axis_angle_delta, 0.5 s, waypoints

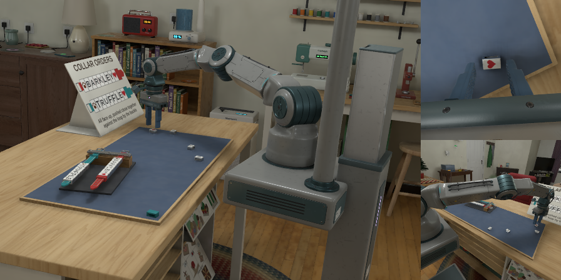R 698 -286 48, -1 -1 -100, 96 -27 0, 42. Camera -403 1466 601, 42 -86 -28, -89 -45 6

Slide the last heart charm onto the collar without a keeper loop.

position: 0.1 -0.1 -2.6; rotation: -0.03 -0.03 -1.00 1.0
